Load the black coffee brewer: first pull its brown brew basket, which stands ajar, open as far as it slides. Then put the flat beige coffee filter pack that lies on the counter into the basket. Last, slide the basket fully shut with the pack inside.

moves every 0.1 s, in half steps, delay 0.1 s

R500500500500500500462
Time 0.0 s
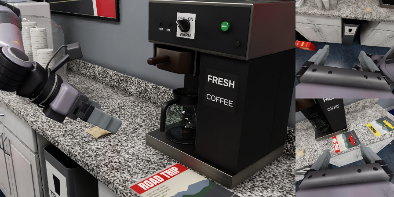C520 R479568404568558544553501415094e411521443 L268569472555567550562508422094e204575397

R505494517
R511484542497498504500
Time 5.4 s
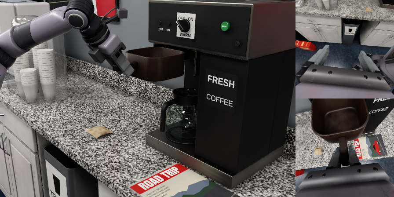C520 R484560467546578542567500426026e396545463 L268569472555567550562508422094e204575397

R494502489
hold
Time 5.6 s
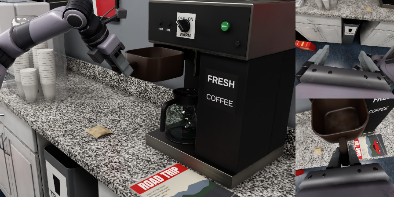C520 R484560466546578542567500426026e396545463 L268569472555567550562508422094e204575397

hold
R497502491
R499502494498502502530
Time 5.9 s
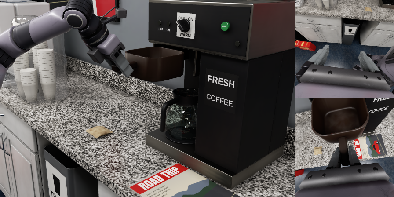C520 R484560466546578542567500426026e396545463 L268569472555567550562508422094e204575397

R501502496
hold
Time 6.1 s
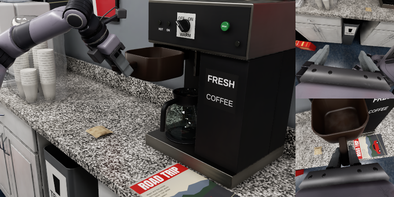C520 R484560466546578542567500426026e396545463 L268569472555567550562508422094e204575397

hold
R500500498
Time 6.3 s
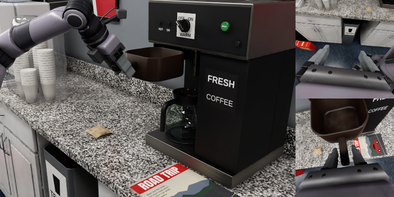C520 R484561466546578542567500426056e396545463 L268569472555567550562508422094e204576397

hold
R498504498
R490524490
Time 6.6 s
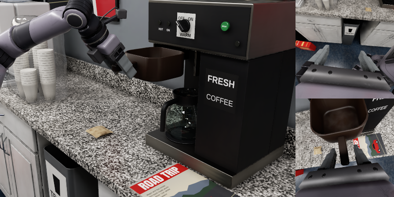C520 R484561466546579541567500426056e396545463 L268569472555567550562508422094e204575397

R481540482
R484532487e497536516
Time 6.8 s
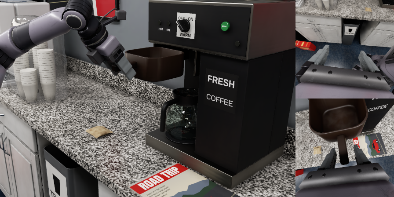C520 R483562465546579541567500426056e395546464 L268569472555567550562508422094e204575397

R493514495e526552525
Re544562528
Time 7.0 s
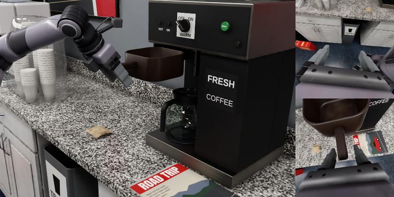C520 R481566463546579541567500426056e394549465 L268569472555567550562508422094e204576397

Re551560523
R500500500500500502500e554558517
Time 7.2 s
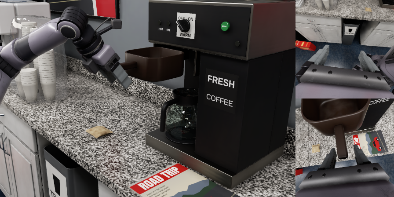C520 R481567463546579541567500426056e398556468 L268569472555567550562508422094e204575397

Re557556512
R491514505500500500538e543566509
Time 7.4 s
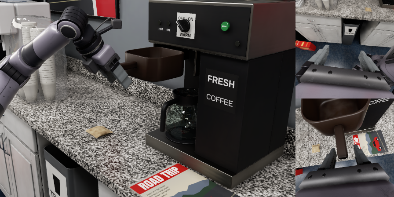C520 R481566463546579541567500426056e404562470 L268569472555567550562508422094e204575397

R469548513e498580510
R448572530
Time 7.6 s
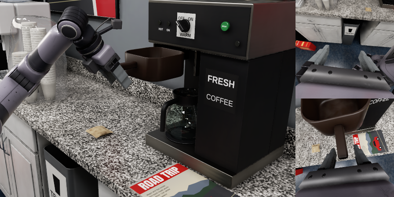C520 R480567463546579541567500426056e409569471 L268569472555567550562508422094e204575397

R440574553
R443566569
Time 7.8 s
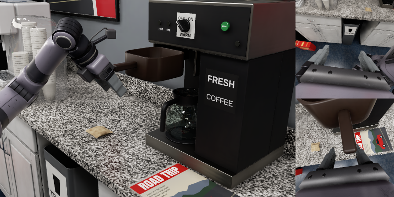C520 R475575466546579541567500426077e404578472 L268569472555567550562508422094e204576397

R450564581
R457562586500498502500e437570479
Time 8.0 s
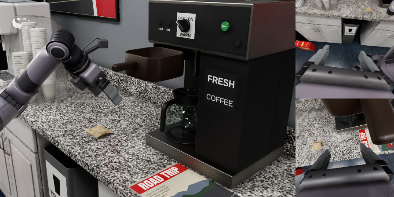C520 R469582473546579541567500426094e394586471 L268569472555567550562508422094e204575397

R462562589e470580477
R466562590497500504500e496586475
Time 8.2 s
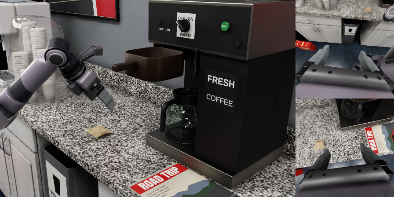C520 R464589482546579541567500426094e387593469 L268569472555567550562508422094e204575397

R470562592e504578474
R474560593497500504500e502556478
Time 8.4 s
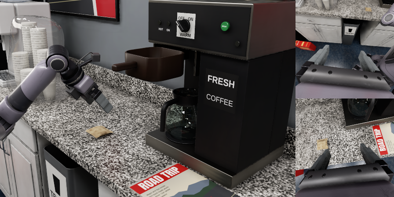C520 R460596491545580540567500426094e386603466 L268569472555567550562508422094e204576397

R476560593e505540483
R476558593499500504500e502526488
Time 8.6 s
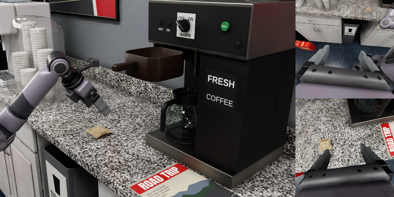C520 R457602501544581539567500425094e387609464 L268569472555567550562508422094e204575397

R476558593499500504500e514522492
R476558595497498504500e517514497
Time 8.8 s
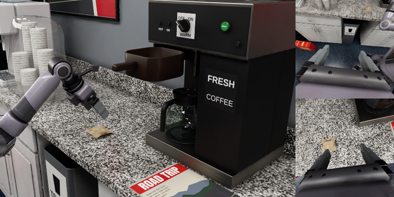C520 R455609510543582538566500425094e387612462 L268569472555567550562508422094e204575397

R478558594e516502503
R479552588500500502500
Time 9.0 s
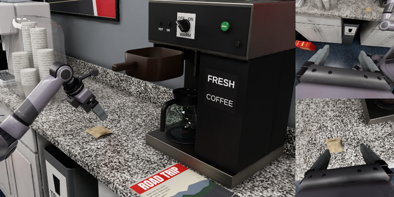C520 R452615520541583537567500425094e389614462 L268569472555567550562508422094e204575397

R482540570500500502500
R490526547
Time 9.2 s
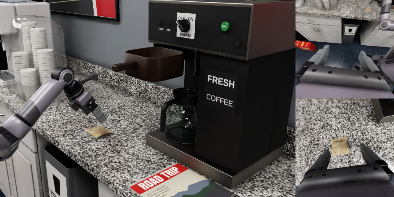C520 R449622529541584536566500425094e390614462 L268569472555567550562508422094e204575397

R498510524
hold
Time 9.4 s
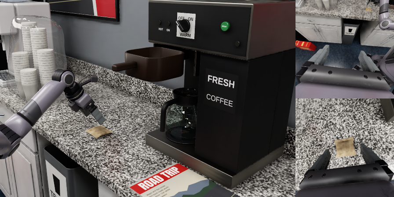C520 R448625535540584536566500425094e391612463 L268569472555567550562508422094e204575397

hold
hold
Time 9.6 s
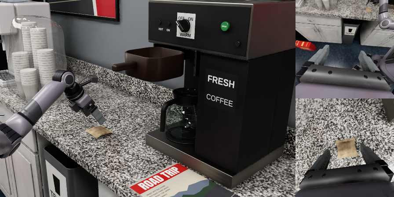C520 R448625536540584536566500425094e391612463 L268569472555567550562508422094e204575397

hold
R509516506
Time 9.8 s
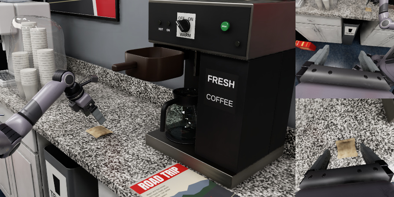C520 R448625536540584536567500425094e391612463 L268569472555567550562508422094e204575397

R516536511
R518556513500502500500
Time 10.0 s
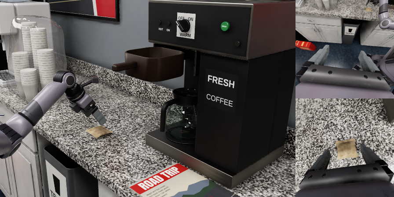C520 R449627537540584536567500425094e391612463 L268569472555567550562508422094e204575397

R514562511
R507554505
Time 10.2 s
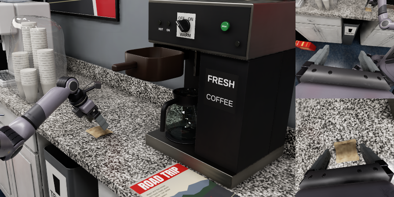C520 R451634538541584536566500425094e393614463 L268569472555567550562508422094e204575397

R502540502
R500522500
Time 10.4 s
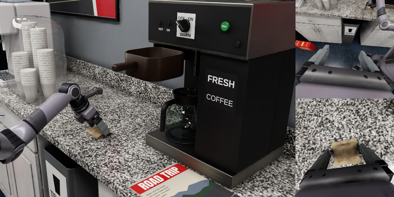C520 R452639538541584536566500425094e393616462 L268569472555567550562508422094e204575397

hold
R500506500500500502460
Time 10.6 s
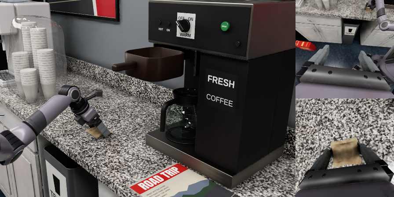C520 R452640538541584536566500425094e393617461 L268569472555567550562508422094e204575397

R500506500500500502460
R500506500500500502460
hold
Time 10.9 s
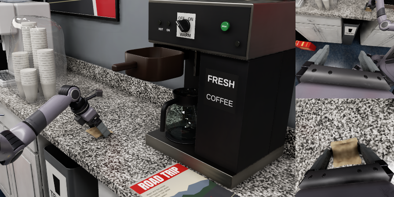C520 R452640538541584536566500425094e393617461 L268569472555567550562508422094e204575397

R500506500500500502460
R500506500500500502490
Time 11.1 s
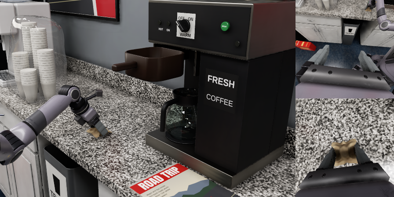C520 R452640538541584536566500425055e393617461 L268569472555567550562508422094e204575397

R500506500500500502490
hold
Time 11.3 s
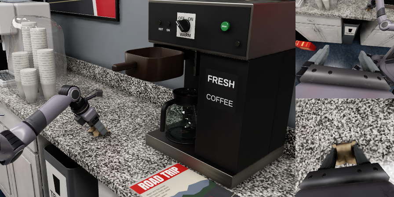C520 R452640538541584536566500425050e393617461 L268569472555567550562508422094e204575397

hold
hold
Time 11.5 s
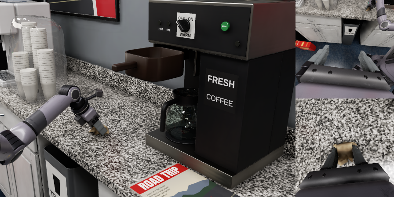C520 R452640538541584536566500425046e393617461 L268569472555567550562508422094e204575397

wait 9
R500478500
R502448498
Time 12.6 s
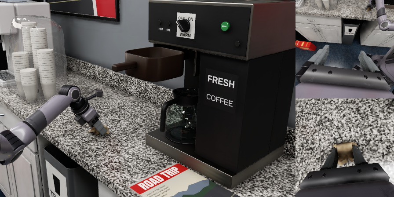C520 R452640538541584536566500425046e393617461 L268569472555567550562508422094e204575397

R510414491e509468518
R515394484500500498497e514460523
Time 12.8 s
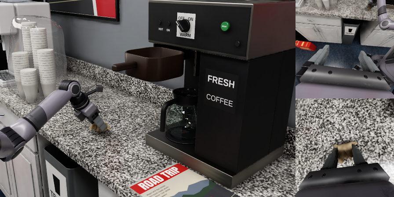C520 R452633538540584536566500425045e393614463 L268569472555567550562508422094e204575397

R522386479500500498508e516454523
R524388476e520448524
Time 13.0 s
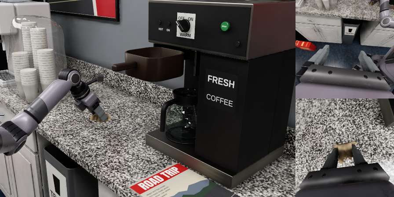C520 R454621536541584536566500425045e395610465 L268569472555567550562508422094e204575397

R527390472
R527394472
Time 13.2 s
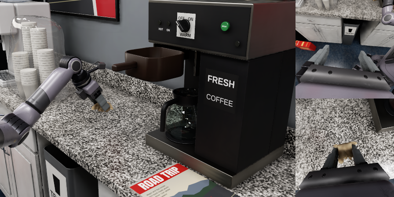C520 R456610534541584536566500425044e397605467 L268569472555567550562508422094e204576397

R527392472
R527394474
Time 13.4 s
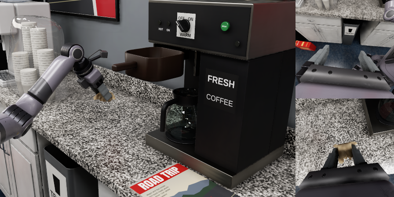C520 R459598531541584536566500425044e399599470 L268569472555567550562508422094e204576397

R527392474500500498508
R527392472
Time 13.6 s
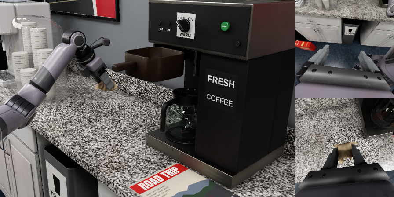C520 R462587528541584536566500425044e402591471 L268569472555567550562508422094e204576397

R525392472e516406503
R527392472502498500500e509398495
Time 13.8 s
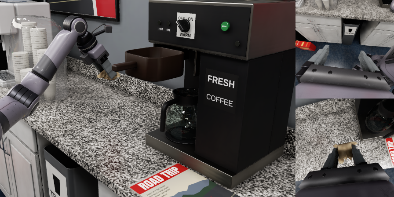C520 R465575526542583536566499425044e405583472 L268569472555567550562508422094e204576397

R525392472e510394488
R530396469e526402480
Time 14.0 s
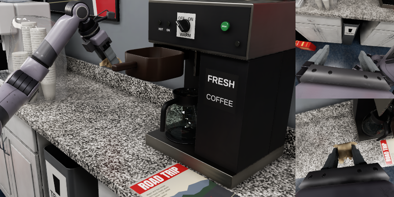C520 R468564523541583537567500426043e406572472 L268569472555567550562508422094e204575397

R539402462500500498500
R551414452
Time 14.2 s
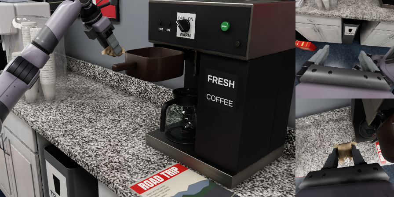C520 R471553520541583537567500426043e409561470 L268569472555567550562508422094e204575397

R561430441500500500500
R570448433
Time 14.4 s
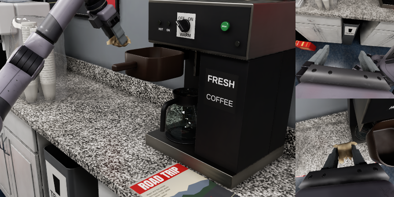C520 R477544514541583537567500426043e414553467 L268569472555567550562508422094e204575397

R577470428498500502500
R582488425e548472470
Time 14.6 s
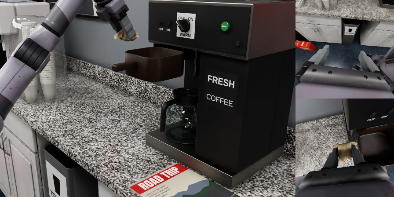C520 R485539507541583537567500426043e419548463 L268569472555567550562508422094e204575397

R582498423498500502500e546480471
R578502424
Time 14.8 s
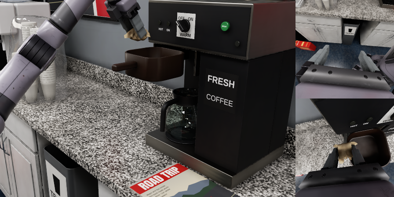C520 R493539499540584536567500426043e425544460 L268569472555567550562508422094e204575397

R564504436
R549504454500500502500
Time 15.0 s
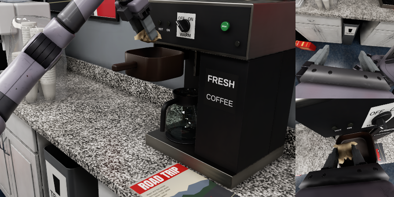C520 R501539491540584536567500426043e430543457 L268569472555567550562508422094e204575397

R526502476
hold
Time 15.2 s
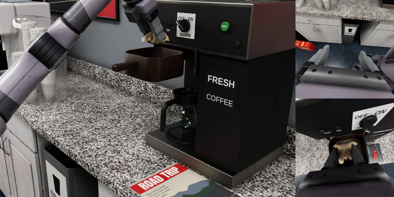C520 R506539487539585536567501426043e434542455 L268569472555567550562508422094e204575397

hold
hold
